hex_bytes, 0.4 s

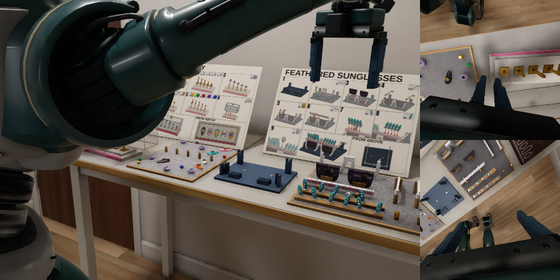R 247 79 680, 0 100 0, 61 0 -79, 110. L -237 307 1069, 0 100 0, -63 0 78, 17. Base. Camera 376, 0 28 96, 100 -1 0

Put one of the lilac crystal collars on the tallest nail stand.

8008008008008008000006D354B8FA7F8805A59BD7800800800
